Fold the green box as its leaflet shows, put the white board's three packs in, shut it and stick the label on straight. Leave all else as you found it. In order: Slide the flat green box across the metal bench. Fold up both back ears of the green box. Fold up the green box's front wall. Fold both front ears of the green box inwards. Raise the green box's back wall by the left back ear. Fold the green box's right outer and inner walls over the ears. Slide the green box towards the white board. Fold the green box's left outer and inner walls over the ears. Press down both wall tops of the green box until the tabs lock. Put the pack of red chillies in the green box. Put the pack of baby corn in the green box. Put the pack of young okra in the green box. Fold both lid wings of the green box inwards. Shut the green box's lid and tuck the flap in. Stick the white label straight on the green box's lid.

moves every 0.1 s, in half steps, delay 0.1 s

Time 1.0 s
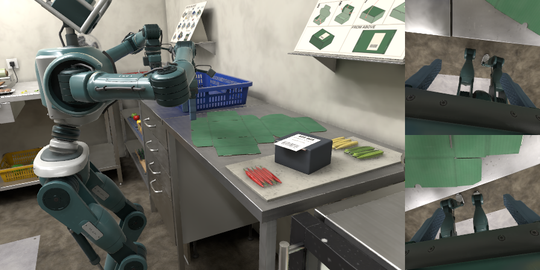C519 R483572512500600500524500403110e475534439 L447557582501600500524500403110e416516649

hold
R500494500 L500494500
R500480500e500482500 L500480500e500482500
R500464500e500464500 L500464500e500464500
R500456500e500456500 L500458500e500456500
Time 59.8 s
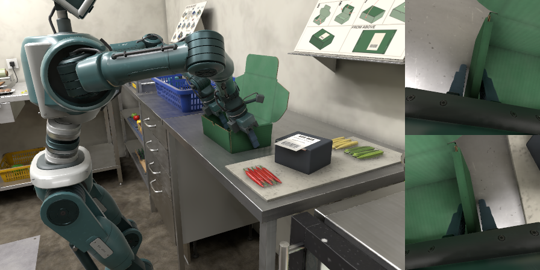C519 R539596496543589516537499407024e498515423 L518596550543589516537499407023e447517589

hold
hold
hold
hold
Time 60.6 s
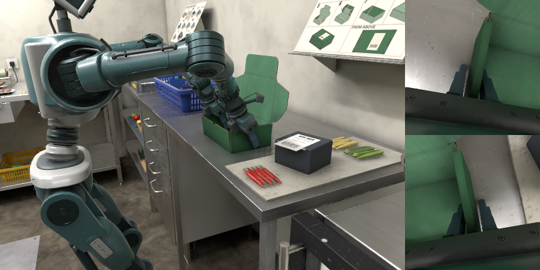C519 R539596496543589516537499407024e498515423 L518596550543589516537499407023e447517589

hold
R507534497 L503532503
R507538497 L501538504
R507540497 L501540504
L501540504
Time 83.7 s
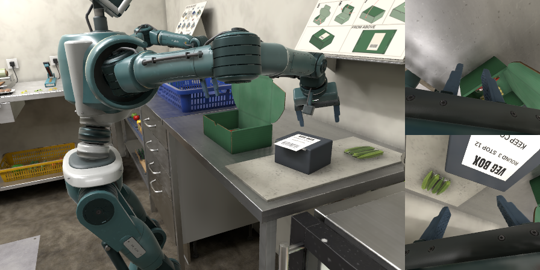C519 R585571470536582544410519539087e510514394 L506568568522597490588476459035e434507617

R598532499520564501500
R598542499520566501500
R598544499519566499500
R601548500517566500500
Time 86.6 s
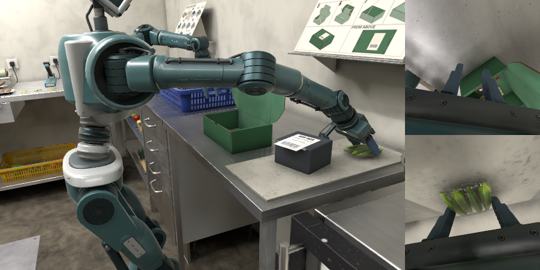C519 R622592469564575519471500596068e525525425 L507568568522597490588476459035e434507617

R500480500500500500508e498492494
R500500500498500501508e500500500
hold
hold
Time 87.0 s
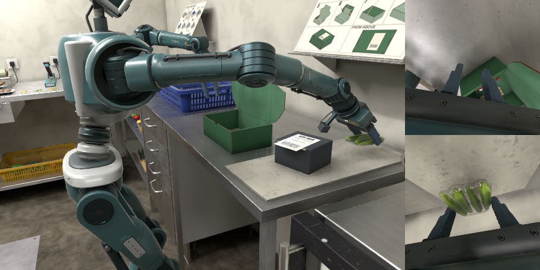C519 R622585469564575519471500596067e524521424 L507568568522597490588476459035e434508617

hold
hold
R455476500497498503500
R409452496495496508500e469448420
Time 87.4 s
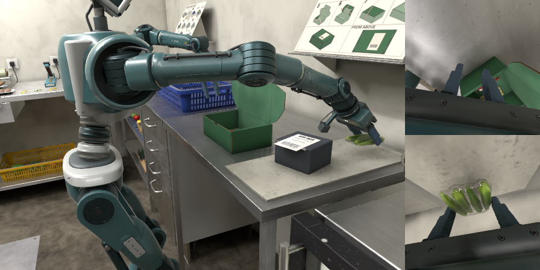C519 R621585469564575519471500596067e524521424 L507568568522597490588476459035e434507617

R386440492495496510500
R383446491494496513500
R381456492492496514500
R378466493492496514500
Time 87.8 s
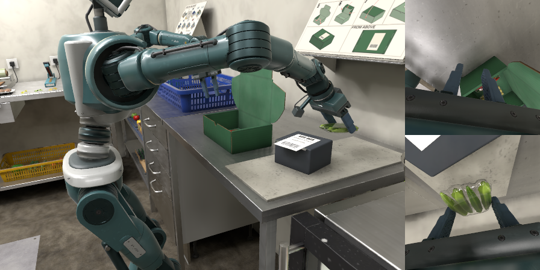C519 R597574468557580518468502595067e518511407 L506568568522597490588476459035e434508617

R374474494493498515500e463494443
R375482498493498515500e467498453
R378488510493498515500
R376494523492500518500
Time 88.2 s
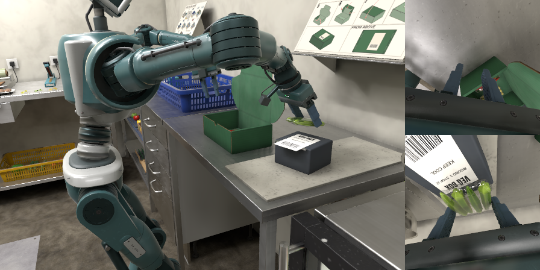C519 R571569467549586515465504594067e510508395 L506568568521597490588476459035e434507617

R383496542492500518500
R390498559493500515500e521470543
R404496579495500515500e533462569
R418492595497500514500e539464590
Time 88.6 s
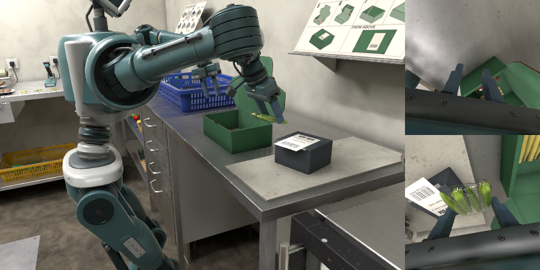C519 R547568477539592510465505594067e511504398 L506568568522597490588476459035e434508617

R433490607498498511500e539468603
R444490611500498511500e533474609
R452488615502498510500e525480612
R455492613503498507500e517488611
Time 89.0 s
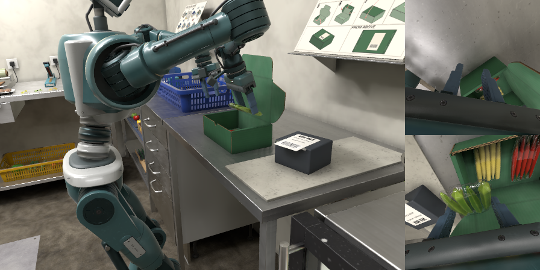C519 R533566500531595509464503593067e518497420 L506568568522597490588476459035e434507617

R462518598502498506500e514504599
R472552573502500506500e513524580
R485588540503500503500e515542552
R494608513e516550530
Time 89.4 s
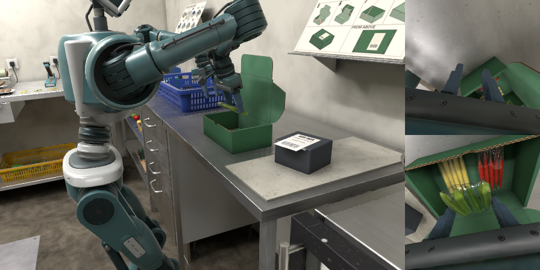C519 R526573519527596510464501593067e521498441 L506568568522597490588476459035e434507617

R498596501
R499568498
R499546498
R499530498500500500513
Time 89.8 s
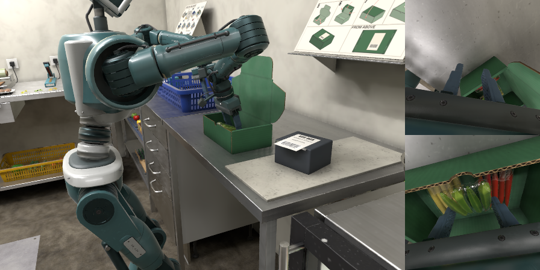C519 R525591519527596511463500593067e524507447 L506568568522597490588476459035e434507617

R502516499
hold
R500500500
R498490501
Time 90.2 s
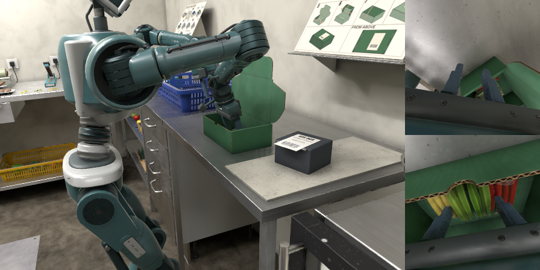C519 R526594519527596511463500593080e524510447 L506568568522597490588476459035e434507617

R500450500
R503408497500498500497
R505396490502490499500
R506406481503478497500e485452444
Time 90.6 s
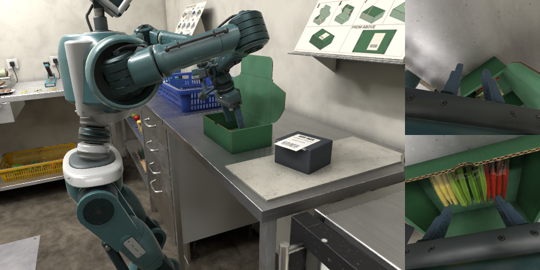C519 R526581519527596512462500592080e523505444 L506568568522597490588476459035e434507617

R513426467505460496500e487472420
R517444455507446497500e487496398 L503496503498496501500
R519452450510440498497e482508391 L517478517486480508500
R521454449508438499500 L530458534474462516500
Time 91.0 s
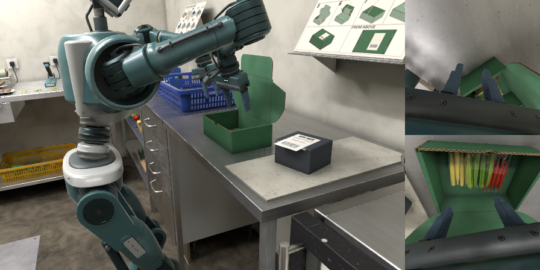C519 R528566511523594524435497576074e521499428 L507567568521597488589476462035e434508617

R520454452507438497497 L537448542468452518500
R517458455507442497500 L538450539468454518500
R510474470506464498497 L524470523481472512500
R505490490 L507490508493490505500
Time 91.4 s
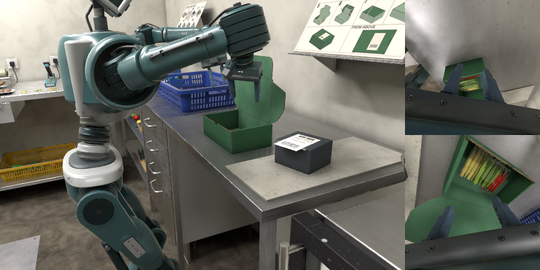C519 R532557501512592537410494542068e516503408 L514557577515595472599483496035e435507617

R500498500499498498497
hold
R500502500498500501497
hold
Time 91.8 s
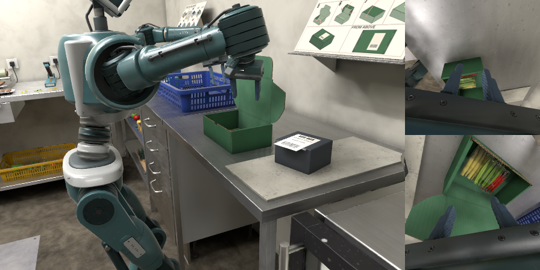C519 R532556501512592538409495540062e515504406 L515556577515595471599484498035e436507617

R500500500500500500497
hold
R500500500500500500497
hold
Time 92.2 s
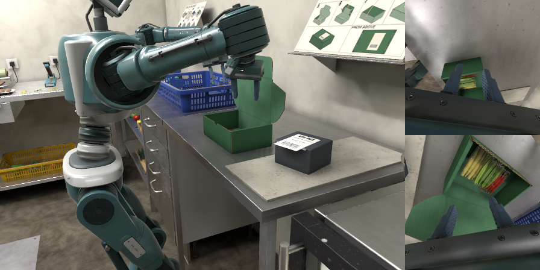C519 R532556501511592537409495540056e515504406 L515556577515595472599484498035e436507617

R500500500500500500497 L498500501
hold
R500500500500500500497
hold
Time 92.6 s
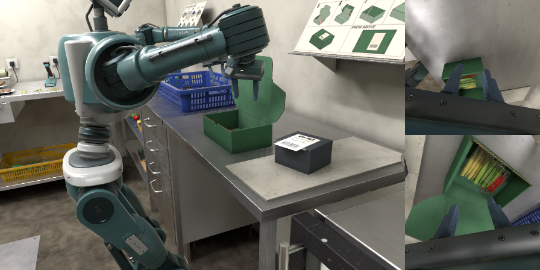C519 R532556501511592537409495540050e515504406 L514556577515595472599484498035e436507617

R500500500500500500497
hold
R500500500500500500497 B494497500
B483490501
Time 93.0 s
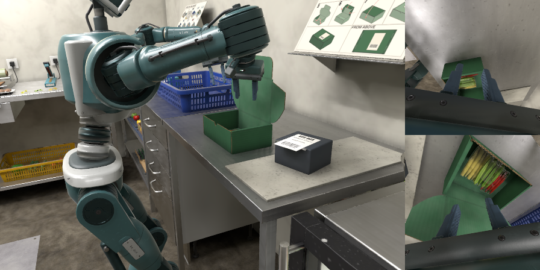C519 R532556501511592537409495540044e515504406 L514556577515595472599484498035e436507617

R497500497500500500497 B470482502
B462477503
R499498496502500499497 L499496496 B463477503
B472483502
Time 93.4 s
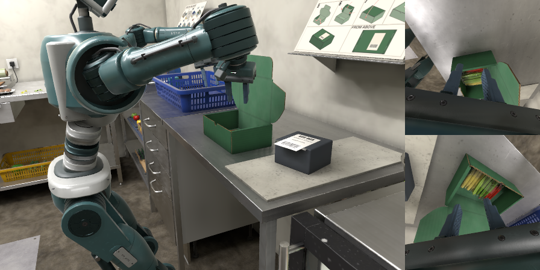C519 R523556489511592537408495539038e508504397 L504556566515595472599484499035e427507607

R503502503500500500497 B487492501
hold
hold
hold
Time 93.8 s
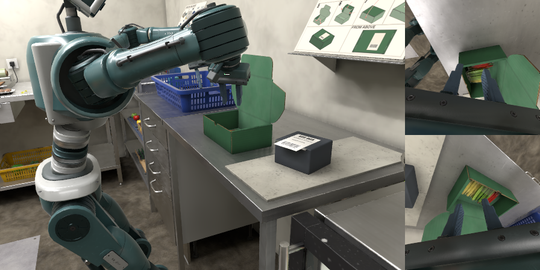C519 R519556485511592538408495539035e503504390 L501556561515595472599484499035e421507600

hold
hold
hold
R541486491504472499500 L519484510489484506500
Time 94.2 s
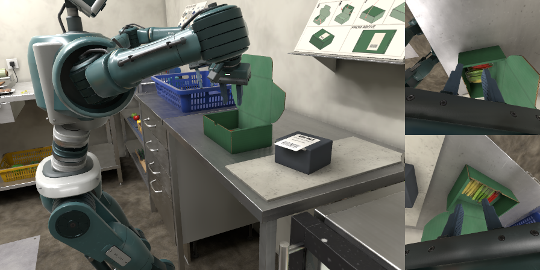C519 R519556485511592538408495539035e503504390 L501556561515595472599484499035e422507601

R580472480507444497500 L538466520479468512500
R601468474510432498500 L548458525473462514500
R600468475510430498500 L549460526475462514500
R595468479509432496500 L550470526481468512500
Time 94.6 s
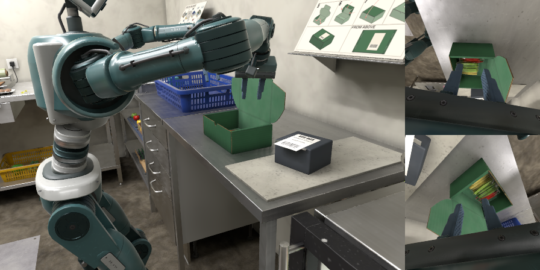C519 R536551481496590544400494502035e504508390 L508549565515591461597494522035e426507599

R593472480509438495500 L556480524484476508500
R589488498507458495500 L561494520491486505500
R585504521504480499500 L561504520
R579512534 L558508517
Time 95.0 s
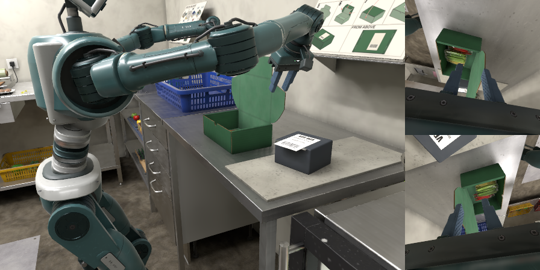C519 R554546479480587545407497464035e510511403 L521546570516588454593503537035e436508593

R550510524 L535506513
L512502504
L500498500
hold
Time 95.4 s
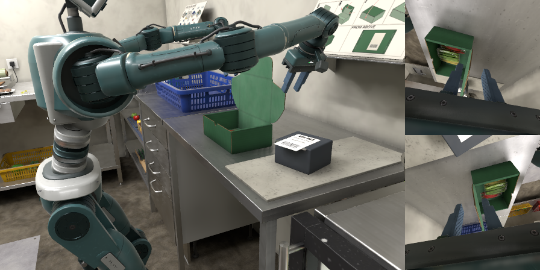C519 R563547483480587544407497463035e513512418 L527547572516588454593502537035e445509587

hold
hold
R503500501 L501500502
hold
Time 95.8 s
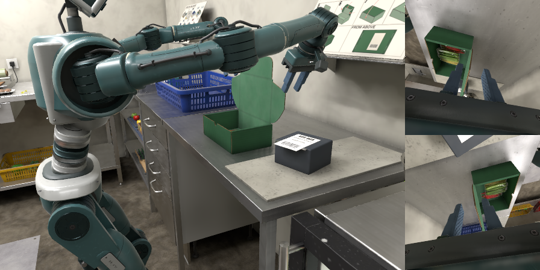C519 R563547483480587544407498463035e513512417 L527547572516588454593502537035e444509587

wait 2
L500500500
hold
R480494499495500498500
R441484497485500495500
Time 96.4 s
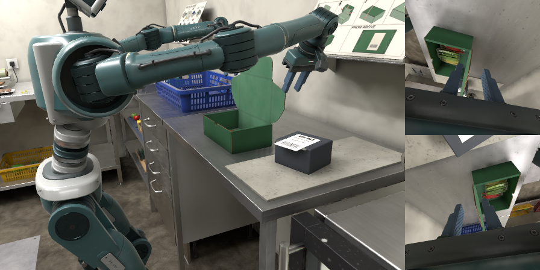C519 R563547483480587544407498463035e513512418 L527547572516588455593502537035e445509587

R412486499480500493496e484466442
R399508510478500493500e487470460
R401534527478498498495
R408550539476498498500
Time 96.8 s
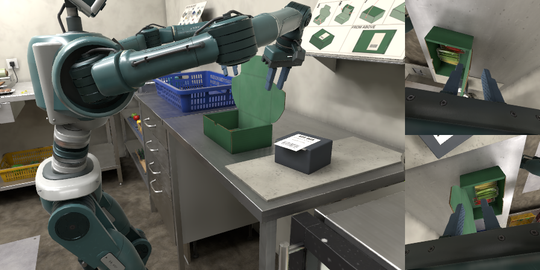C519 R547547484485593533407497464031e510507408 L527547572516588454593502537035e445509587

R417558546477498500496
R427562556475496501500
R439566566474496504496
R451564574474496504500
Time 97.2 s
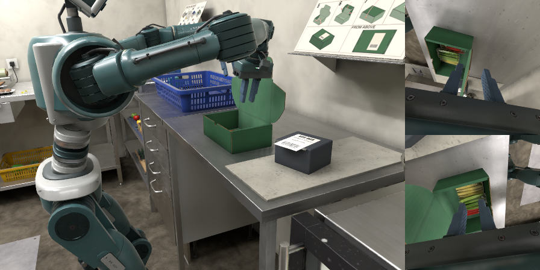C519 R529559493485598515407491463023e511506415 L527547572516588455593502537035e445509587

R459566571474496505497
R463572565479496506500
R474580549484496504500e491536583
R481588522492498501500e496540546
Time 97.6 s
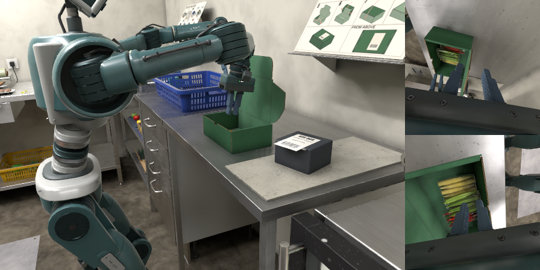C519 R520573508481598496409481464016e511511439 L527547573516588455593502537035e445509587

R486582503e502538510
R487560494e504526499
R490530497
R496512500
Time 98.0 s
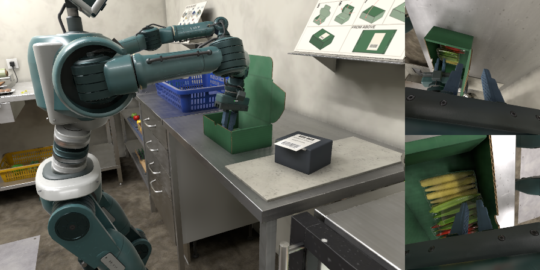C519 R517589511481598492409479463016e511519445 L527547572516588455593502537035e445509587

hold
hold
R497506497
R493508494
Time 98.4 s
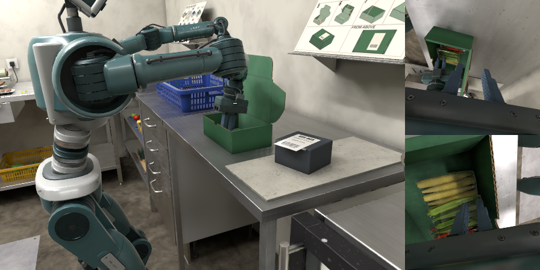C519 R516591511481598492409480464016e511519444 L527547572516588455593502537035e445509587

R497508497
R502506499499500503510
R507506502
R511504502501500502519
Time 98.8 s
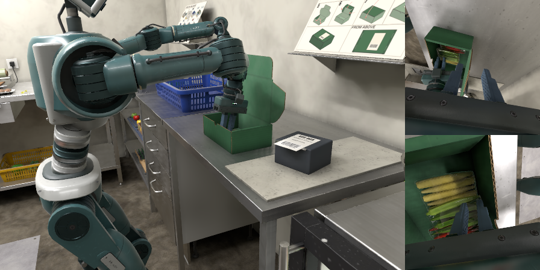C519 R516591511482598492409480464022e511519444 L527547572516588455593502537035e445509587

hold
hold
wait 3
R503496497
R507486489498500501487
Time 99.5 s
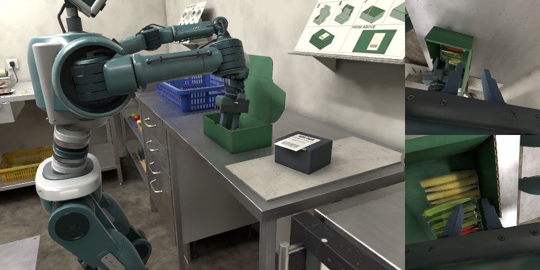C519 R517590511482598493409480463035e511519445 L527547572516588455593502537035e445509587

R513486467
R514498448500500500485
R506518453
R495532476
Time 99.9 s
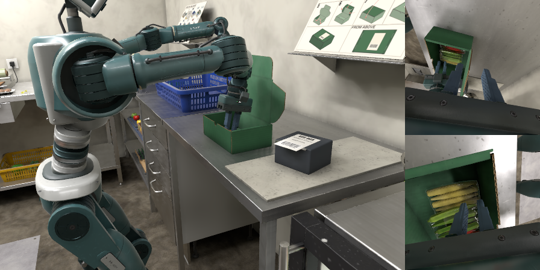C519 R519589505481598492409480464017e512518439 L527547572516588454593502537035e445509587

R493532492
R497524497
R502512499
R508504503501500502510
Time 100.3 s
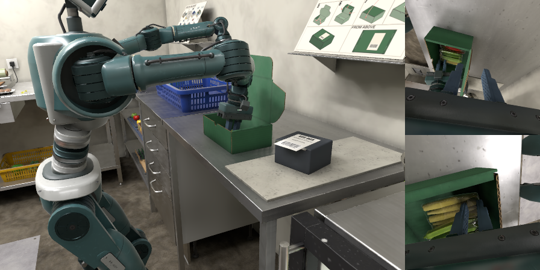C519 R519595502481598492409480463016e513520436 L527547573516588454593502537035e445509587

R512504504
R510504503498500501515
R505504502
hold
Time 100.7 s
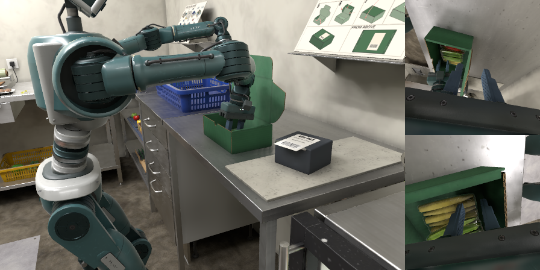C519 R521594502481598492409480463035e513521437 L527547572516588455593502537035e445509587

hold
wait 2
R508454499504500494500
R518404495508500486500
R527382481515502488500
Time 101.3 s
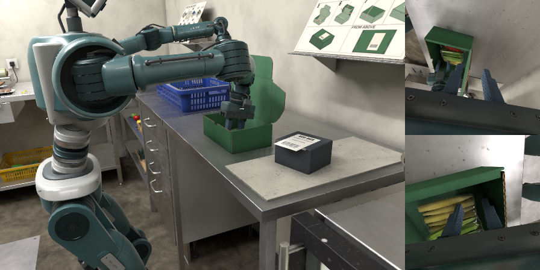C519 R521591502483598493409481463036e513519436 L527547573516588454593502537035e445509587

R533392462522502491500e495442419
R544408442530502499500e491464392
R555418432536502504500
R568422431538504509500
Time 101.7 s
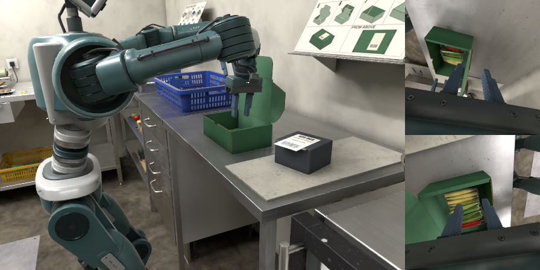C519 R528568495489599509408493463036e512507419 L527547572516588454593502537035e445509587

R575424439536502510500
R582426445536502510500
R584434455531502509500
R587464486520500507500
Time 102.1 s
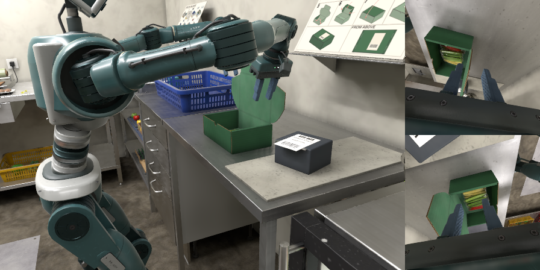C519 R544551482483592536407497463036e509509402 L527547572516588454593502537035e445509587

R588496522508500503500
R571512535
R536510523499500498500
hold
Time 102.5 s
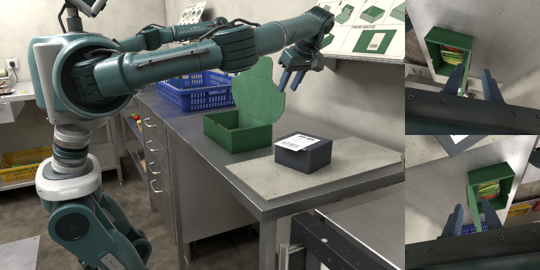C519 R561547483480587545407497463036e512512415 L527547573516588455593502537035e445509587

R500500500
hold
hold
hold
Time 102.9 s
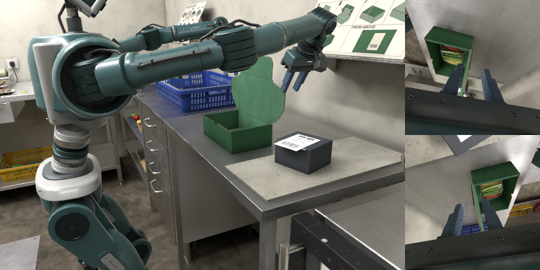C519 R562547483481587544407498463036e512512417 L527547572516588455593502537035e445509587

hold
R498500501
hold
hold
R491524510500500500496 L501524487499500498497
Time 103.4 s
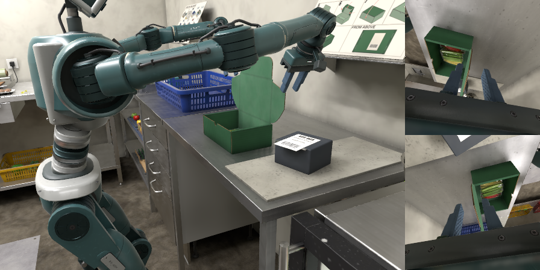C519 R562547484481588544407498463036e512512416 L527547572516588454593502537035e445509587

R483548522500502500488 L502546471
R482556526 L504554471500500500492e496512506
R487544522502500499490 L506544476500500500481e504510500
R492528514 L505526485
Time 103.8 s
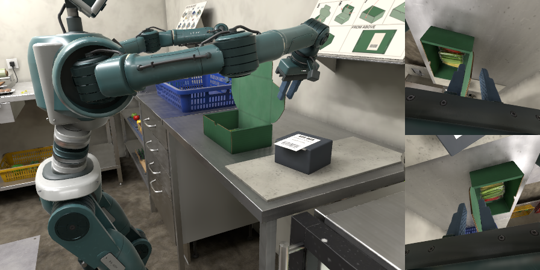C519 R559555487481588544407498463024e513515415 L527554568516587454593502537024e444512588

R498512507500500500485 L502514493500500500484
R499504503500504500500 L499504496500496500500
R493500498500512500500 L495502498500488500500
R483500496500532500500 L486500492502468499500
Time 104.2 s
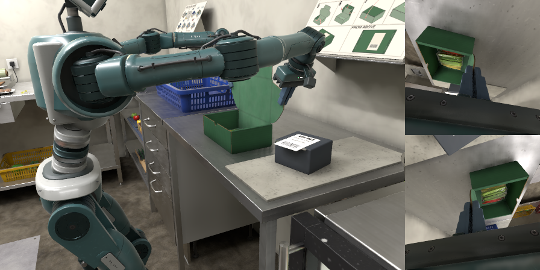C519 R559559489482587545407499464003e513517415 L528558566517587454593502538003e444513588

R473500495498554501500e482476430 L480500486502446499500
R465500498497568499500 L473500478502432499500
R462500502498574501500 L475500473502426499500
R462498508498574501500 L478498470500424500500
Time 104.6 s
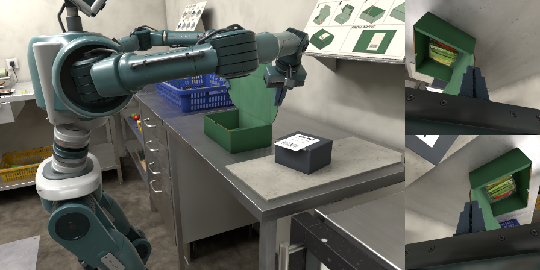C519 R554559488499588548400499499002e510512402 L524558563532588464574501567002e433509595

R464498513498574501500 L483498468501426502500e481442490
R466500517496572501500 L489498466503428501500
R467500521498570501500 L491498465502430499500
R467504521502566495500e498452539 L491502465503434492500
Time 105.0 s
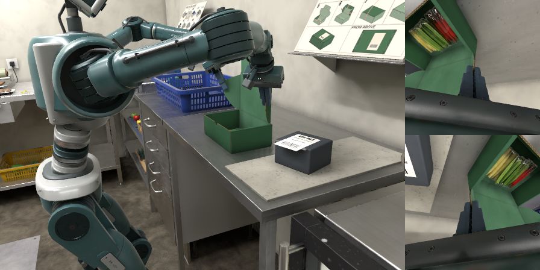C519 R546559490524588541414500551002e506504398 L520558557545588486528501596002e427498595

R467508519506560487500 L489506466505440485500e526466467
R467514519511558483500 L488510464507442478500e533482468
R468518518514556480500 L491514465505442473500
R472520515517548478500 L492516469506452470500
